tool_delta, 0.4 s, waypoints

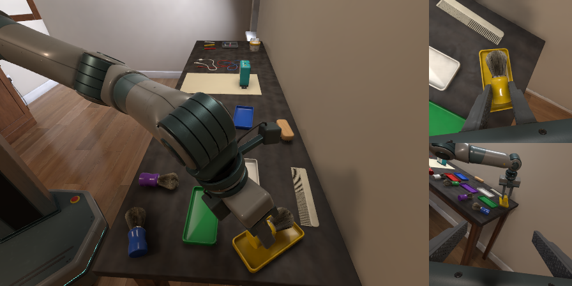R -455 245 -5, 88 31 36, 44 -23 -87, 128. L 83 384 194, 40 92 -1, 50 -22 -84, 32. Camera 439, 0 65 76, 100 1 0

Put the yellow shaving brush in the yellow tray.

R500500500500500500500 L491499525500500500468
